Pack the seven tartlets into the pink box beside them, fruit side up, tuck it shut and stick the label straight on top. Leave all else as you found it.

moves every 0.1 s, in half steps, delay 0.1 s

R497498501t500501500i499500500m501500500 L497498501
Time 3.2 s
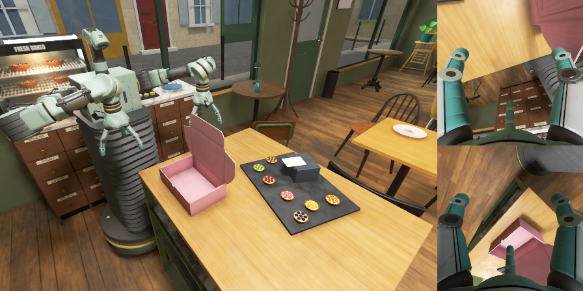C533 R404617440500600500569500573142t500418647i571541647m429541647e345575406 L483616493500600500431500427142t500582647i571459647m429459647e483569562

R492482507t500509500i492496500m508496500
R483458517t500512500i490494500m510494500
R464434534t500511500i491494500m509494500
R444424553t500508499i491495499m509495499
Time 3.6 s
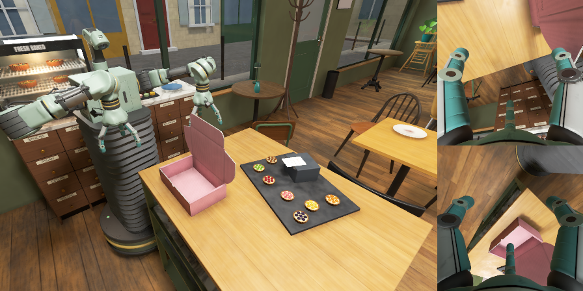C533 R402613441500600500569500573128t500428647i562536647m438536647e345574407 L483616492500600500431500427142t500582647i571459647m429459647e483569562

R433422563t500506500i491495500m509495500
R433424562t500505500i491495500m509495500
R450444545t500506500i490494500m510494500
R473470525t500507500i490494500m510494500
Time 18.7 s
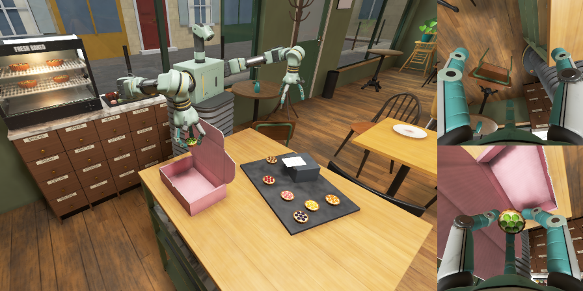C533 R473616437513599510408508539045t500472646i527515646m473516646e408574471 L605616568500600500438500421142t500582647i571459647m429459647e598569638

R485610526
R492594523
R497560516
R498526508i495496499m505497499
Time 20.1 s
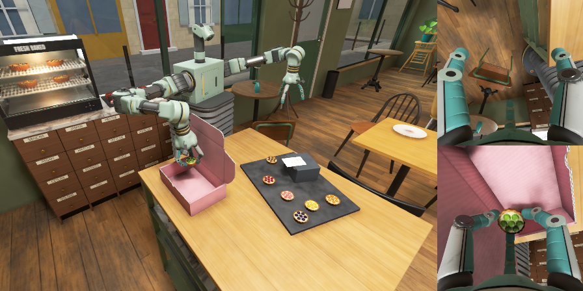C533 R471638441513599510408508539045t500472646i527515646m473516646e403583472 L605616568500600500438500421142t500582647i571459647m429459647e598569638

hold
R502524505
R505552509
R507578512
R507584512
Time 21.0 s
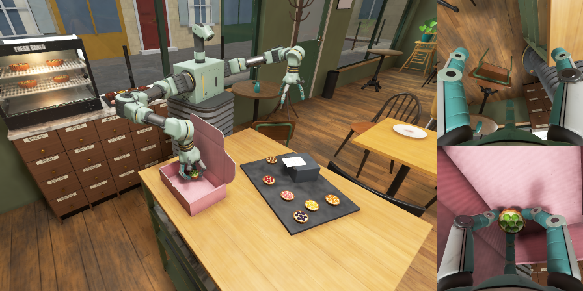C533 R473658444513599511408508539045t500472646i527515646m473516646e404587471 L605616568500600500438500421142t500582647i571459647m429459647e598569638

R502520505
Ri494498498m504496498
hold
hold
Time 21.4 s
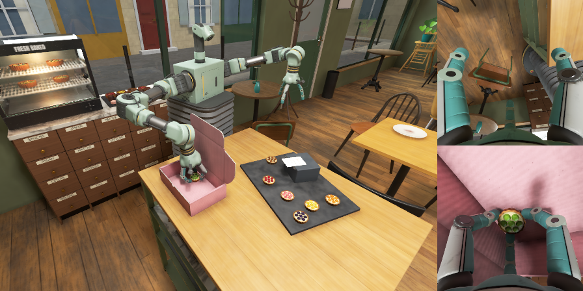C533 R474663444513599510408508539045t500472646i527515646m473516646e405588470 L605616568500600500438500421142t500582647i571459647m429459647e598569638

Rt500504499i496498499m504498499
Rt500501500i499499500m502499500
Rt500499500i501500500m500501500
Rt500498500i502501500m498501500
Rt500497500i503501500m497502500
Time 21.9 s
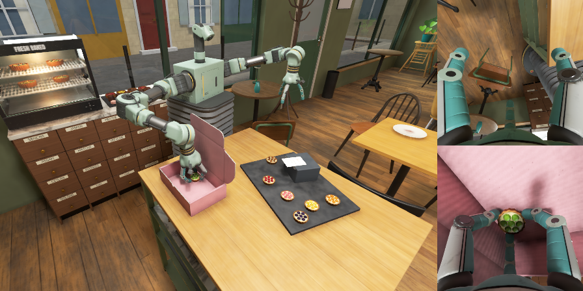C533 R474663444513599510408508539046t500471647i527516646m472516646e405588470 L605616568500600500438500421142t500582647i571459647m429459647e598569638

Rt500496500i504502500m496502500
Rt500487500i510506500m490506500
Rt500487500i509505500m492505500
hold
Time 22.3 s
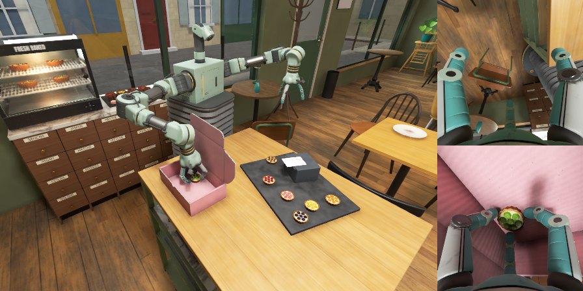C533 R474662444513599510408508539057t500465647i532518646m467518646e405588470 L605616568500600500438500421142t500582647i571459647m429459647e598569638

Ri504502500
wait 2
Ri503502500
hold
R499492502i503502501
R497472501
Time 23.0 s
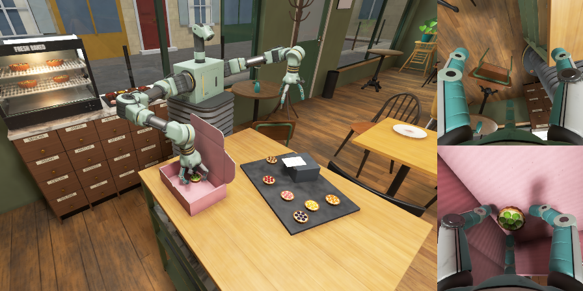C533 R474662444513599510408508539073t500455647i539522646m461522646e405588470 L605616568500600500438500421142t500582647i571459647m429459647e598569638

R496446500i501500500
R494416499i499499500
R493396497i498499500
R489382490
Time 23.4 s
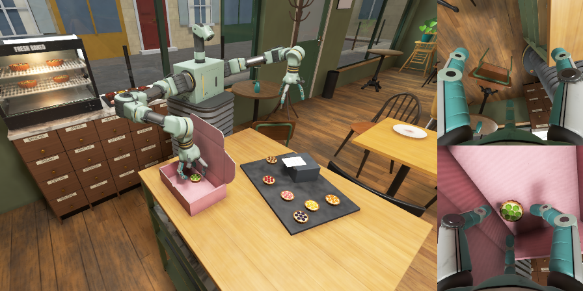C533 R473652443514599510408509539074t500455647i540523647m461522646e403587471 L605616568500600500438500421142t500582647i571459647m429459647e598569638

R484376482
R482374472
R483376466e525454494
R486376465499496502500e535444492
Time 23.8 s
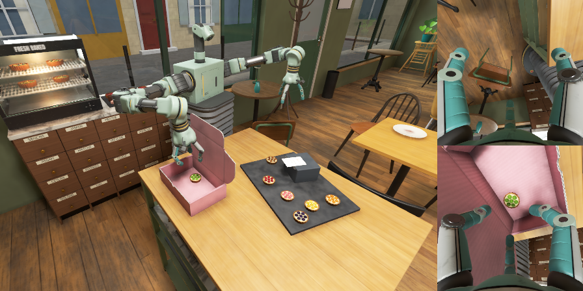C533 R470628438514598510408509539074t500455647i539523647m461522646e404581471 L605616568500600500438500421142t500582647i571459647m429459647e598569638

R491376467498492504500e543432494
R502374472496490505500e553422496
R516374481496490505500
R533376496496490505500
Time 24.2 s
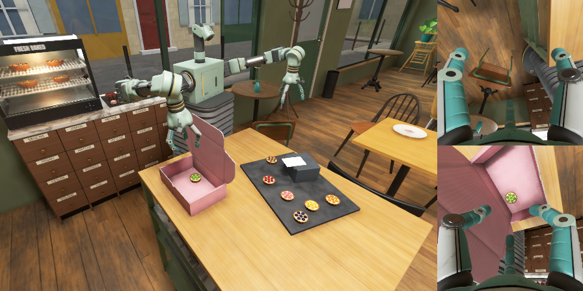C533 R470605432512599510406508534074t500455647i539523647m461522646e412568471 L605616568500600500438500421142t500582647i571459647m429459647e598569638

R550382510496490505500
R568396525496488505500
R582412536494488504500
R595436547494488504500
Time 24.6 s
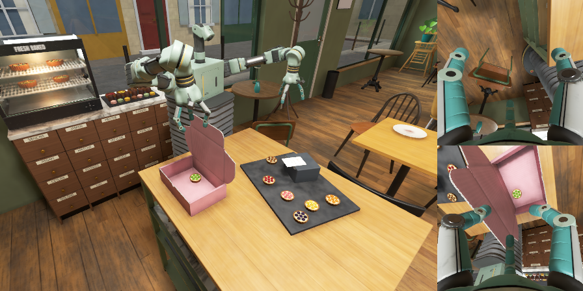C533 R479588434509599508404506528074t500455647i539523647m461522646e422556472 L605616568500600500438500421142t500582647i571459647m429459647e598569638

R604462556494486504500
R609496560496486505500
R607526559496486505500
R600552556496488505500
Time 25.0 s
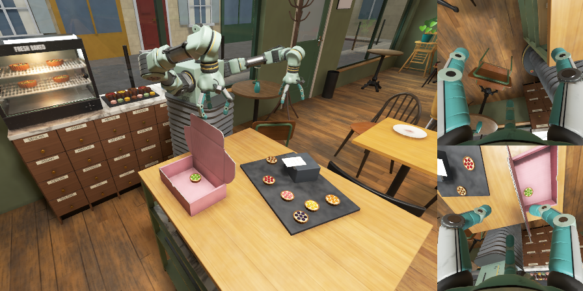C533 R498582443505600505402504520074t500455647i539523647m461522646e435548473 L605616568500600500438500421142t500582647i571459647m429459647e598569638

R592568550496488503500
R585578544496490503500
R582584541496490503500
R582586541497492501500
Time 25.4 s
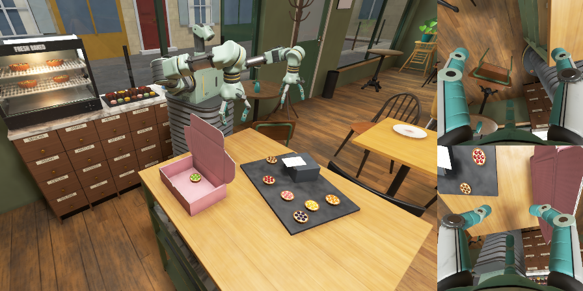C533 R515595452502600503401502512074t500455647i539523647m461522646e447553471 L605616568500600500438500421142t500582647i571459647m429459647e598569638

R583586539497492501500
R583586539497494501500
R584584537497494501500
R584584537497494501500
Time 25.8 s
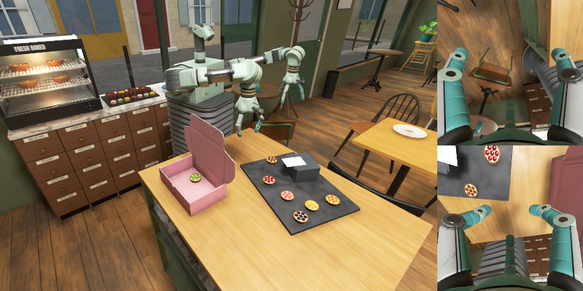C533 R531612459500600501400500508074t500455647i539523647m461522646e459560469 L605616568500600500438500421142t500582647i571459647m429459647e598569638

R584584537
R584584537
R584584537
R583586535
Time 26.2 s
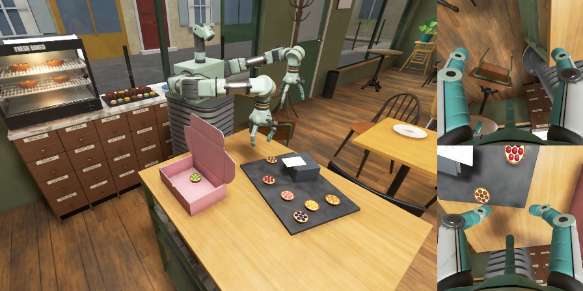C533 R549630466499600500400499505074t500455647i539523647m461522646e478571472 L605616568500600500438500421142t500582647i571459647m429459647e598569638

R580588533
R571588531
R562586529
R543576520
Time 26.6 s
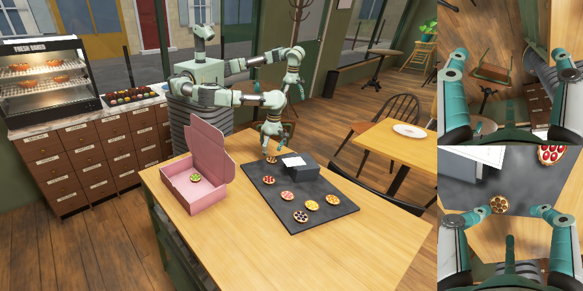C533 R562644471499600500400499505074t500455647i539523647m461522646e490579476 L605616568500600500438500421142t500582647i571459647m429459647e598569638

R525560512
R509536504
R501516503
hold
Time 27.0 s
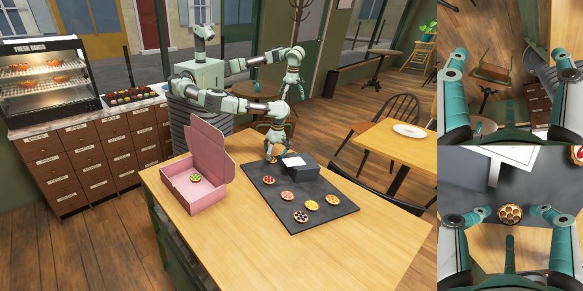C533 R567655473500600500400500505074t500455647i539523647m461522646e496587480 L605616569500600500438500421142t500582647i571459647m429459647e598569638

hold
R497498501
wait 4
R494498499
hold
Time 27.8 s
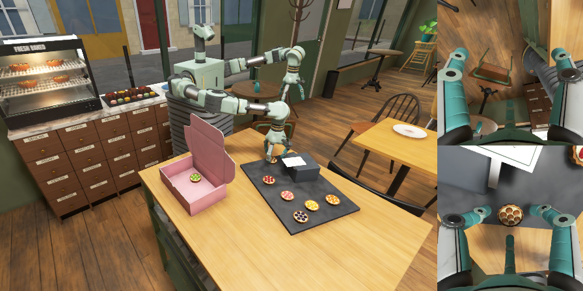C533 R567655473500600500400500505074t500455647i539523647m461522646e497588480 L605616569500600500438500421142t500582647i571459647m429459647e598569638

hold
hold
R496514500t500504500i496498500m504498500
R494528499t500512500i489494500m510494500
R494534499t500512500m510494500
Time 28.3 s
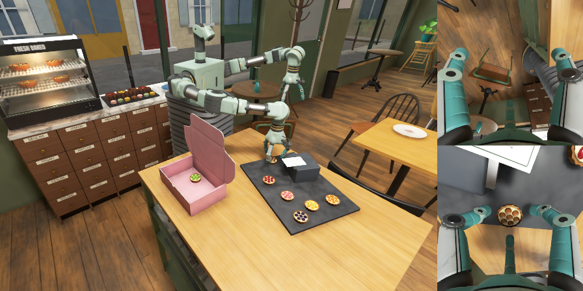C533 R566657473500600500400500505070t500457647i538522647m463521646e496589479 L605616569500600500438500421142t500582647i571459647m429459647e598569638

R496524500t500512500i489494500m510494500
R496514503t500502500i497498499m503499500
Rt500504498i495497497m506497498
Ri496497498m505497498
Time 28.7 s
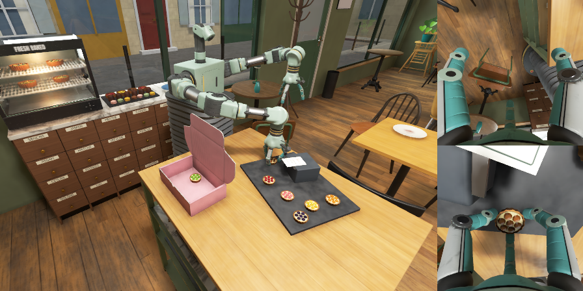C533 R566661473500600500400500505050t500468647i528516647m471517647e496591479 L605616568500600500438500421142t500582647i571459647m429459647e598569638

Rt500507498i493496498m507495498
Rt500506499
R498494499
R495470497i494497499
R487440494
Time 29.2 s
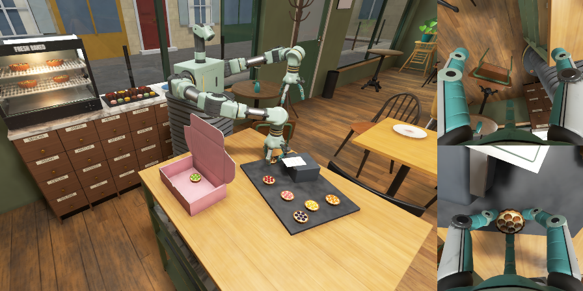C533 R566661473500600500400500505047t500469646i527515646m472516646e496591479 L605616569500600500438500421142t500582647i571459647m429459647e598569638

R468412483
R447400473
R430398461
R421402456
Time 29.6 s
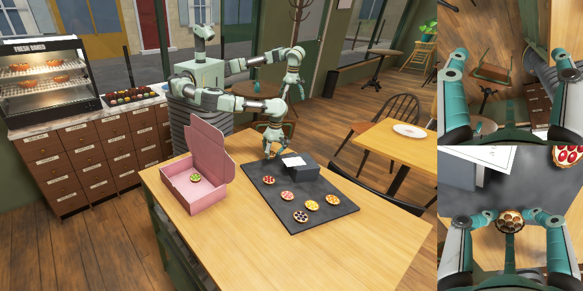C533 R562649470500600500400500505046t500469646i526515646m472516646e491583476 L605616569500600500438500421142t500582647i571459647m429459647e598569638

R418408453
R417410452503502499500
R417410452503504499500
R418410453503506499500
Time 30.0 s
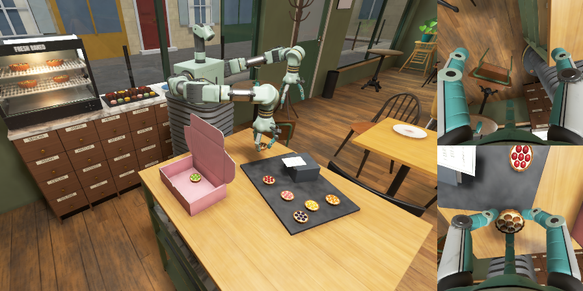C533 R548632461500600500400500506046t500469646i526515646m472515646e477572471 L605616568500600500438500421142t500582647i571459647m429459647e598569638

R419408455501506498500
R421406456501506498500
R423402457503506499500
R427400459503508499500
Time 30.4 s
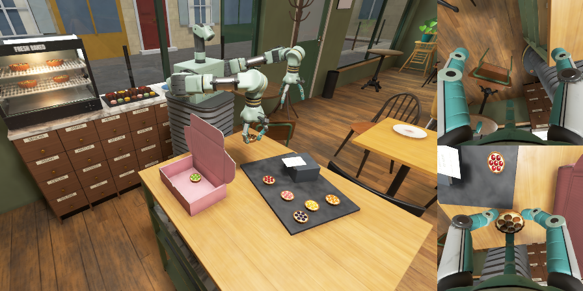C533 R531613451502600502401502510045t500469646i526515646m473515646e460561469 L605616568500600500438500421142t500582647i571459647m429459647e598569638

R427398462503508499500
R427398462504508497500
R425402458504508497500
R418410453504510497500
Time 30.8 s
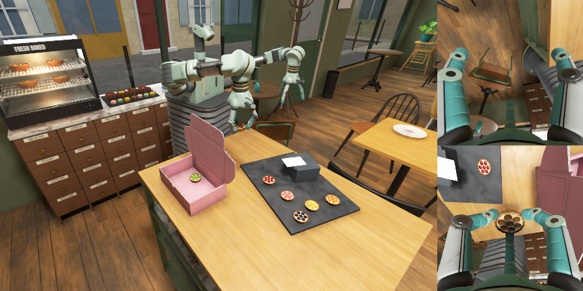C533 R518595444504600504401503515045t500469646i526515646m473515646e453552472 L605616568500600500438500421142t500582647i571459647m429459647e598569638

R408430446504512497500
R402452441504512497500
R396482434504512497500
R396508434504512497500
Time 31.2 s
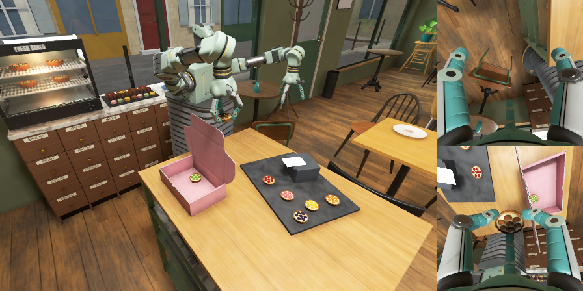C533 R504584435506600506402505521045t500469646i526515646m473515646e448548473 L605616568500600500438500421142t500582647i571459647m429459647e598569638

R407544443504516495500
R424574460504518495500
R451602482504516495500
R472616498504514495500
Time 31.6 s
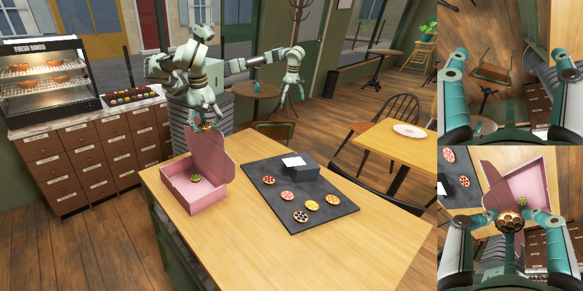C533 R487590423510599508405507530045t500469646i526515646m473515646e438553471 L605616568500600500438500421142t500582647i571459647m429459647e598569638

R487624509504512495500
R492624512504510497500
R493624514
R494622513501502498500
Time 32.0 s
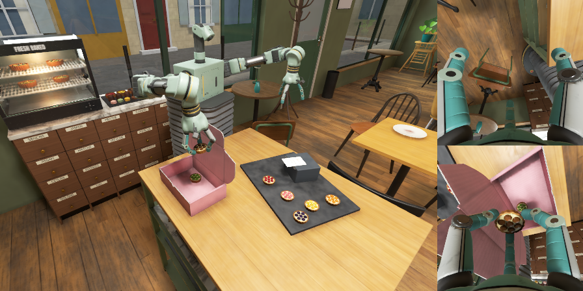C533 R483613423513599510408508538045t500469646i526515646m473515646e427567467 L605616568500600500438500421142t500582647i571459647m429459647e598569638

R496612514
R498596510
R500560509
R501526507
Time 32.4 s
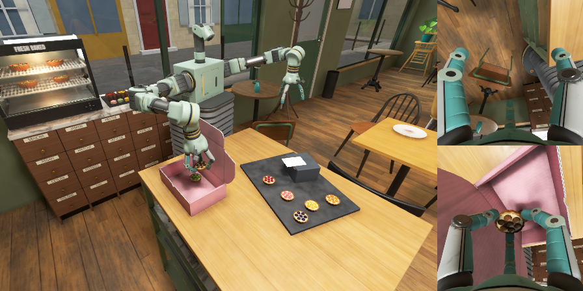C533 R483636425513599511408508539045t500469646i526515646m473515646e421580465 L605616568500600500438500421142t500582647i571459647m429459647e598569638

hold
Ri496496499m506497498
R498496504
hold
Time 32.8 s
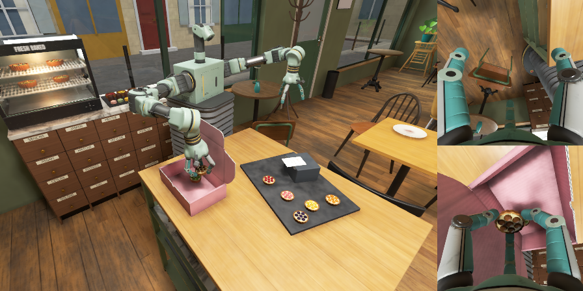C533 R483638425514598511408508539045t500469646i526515646m473515646e421580465 L605616568500600500438500421142t500582647i571459647m429459647e598569638

hold
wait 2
R502496505
hold
hold
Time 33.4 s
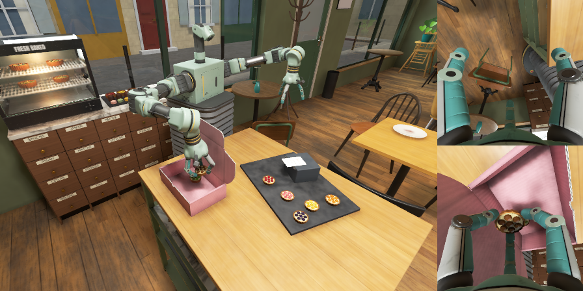C533 R483638425514598511408508539045t500469646i527515646m474515646e421580465 L605616568500600500438500421142t500582647i571459647m429459647e598569638

Ri494498499m505497499
hold
hold
R501522507
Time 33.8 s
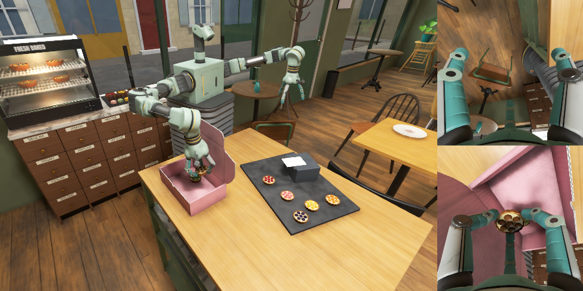C533 R483638426514598511408508539045t500469646i526515647m473515646e421580465 L605616568500600500438500421142t500582647i571459647m429459647e598569638

R504550511
R507576514
R507584514
R507578514
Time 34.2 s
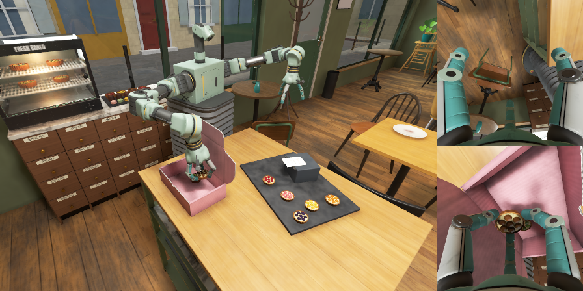C533 R484648427513599511408508539045t500469646i526515647m473515646e421585465 L605616568500600500438500421142t500582647i571459647m429459647e598569638

R506566511
R506548510
R505536509
R504520506
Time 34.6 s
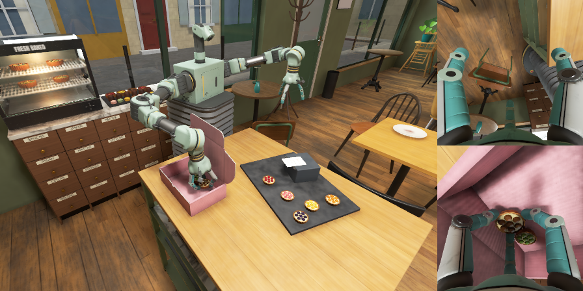C533 R485660428513598511408508539045t500469646i526515647m473515646e422588465 L605616568500600500438500421142t500582647i571459647m429459647e598569638

hold
hold
hold
Rt500503499i497497498m504497498
Rt500501500i499499500m501499500
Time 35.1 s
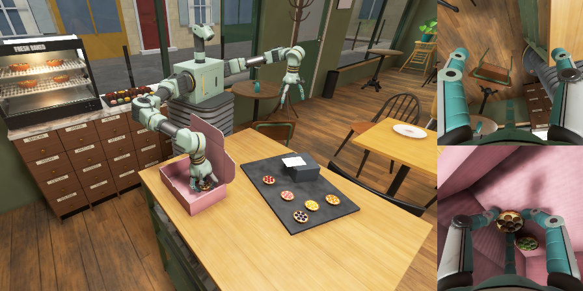C533 R486663429514598511408508539045t500469646i526515647m473515646e422589464 L605616568500600500438500421142t500582647i571459647m429459647e598569638

Rt500499500i501500500m499500500
Rt500498500i502502500m498501500
Rt500497500i503502500m497502500
Rt500496500i504503500m496502500
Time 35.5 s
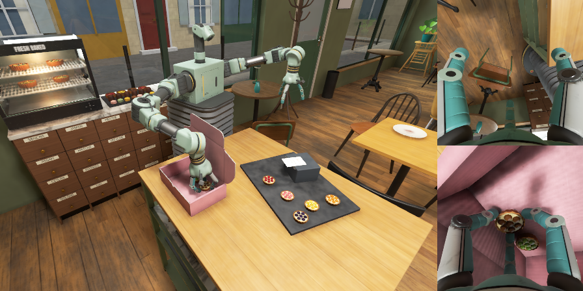C533 R486663429514598511408508539048t500468646i527516647m472516646e422589464 L605616568500600500438500421142t500582647i571459647m429459647e598569638

Rt500488500i511506500m490506500
hold
hold
Ri506503500
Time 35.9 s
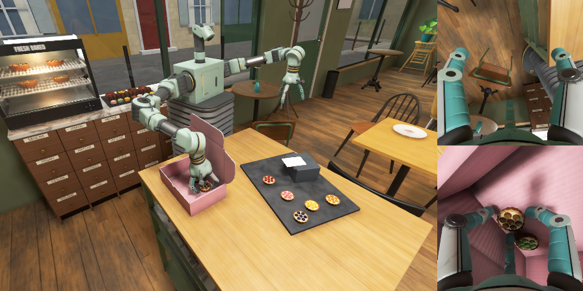C533 R486662429514598511408509539069t500457646i536521647m463521646e422589464 L605616568500600500438500421142t500582647i571459647m429459647e598569638

Ri505503500
R499496502
R499492502
R497472501i503502500
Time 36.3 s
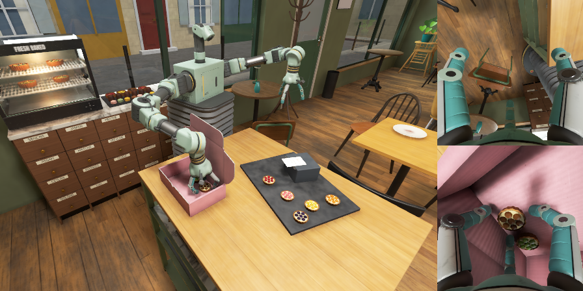C533 R486662429514599511408508539073t500455646i539522646m462522646e422589464 L605616568500600500438500421142t500582647i571459647m429459647e598569638

R496446500i501500500
R494414499i499499500
R492394498i498499500
R486380498
